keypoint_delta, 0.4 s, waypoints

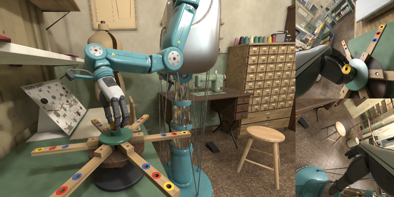R 214 250 1152, -3 96 -28, 100 4 3, 96, tips 15 -12 123, 21 106 124, 4 106 125. L -107 163 386, 0 100 0, -70 0 71, 32, tips 15 -23 125, 24 -69 126, 6 -70 125. Base. Camera 329, -1 24 97, 100 5 0

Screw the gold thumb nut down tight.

R500500500t500500500 L500501499524499492475500508t500494500i500504500m500506500
